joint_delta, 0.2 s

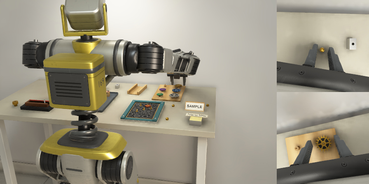R joints 71 24 -72 47 -121 59 24, 690 -234 837, 48 1 -88, 2 -100 0, 55. L joints 72 33 -80 68 66 -62 -155, 631 205 840, 41 -9 -91, -21 -98 0, 27. Torso joints 384. Base. Camera -914 -451 1387, 90 26 -35, 26 -96 -3

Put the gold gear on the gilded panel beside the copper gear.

R497497499494499494498500 B500500500
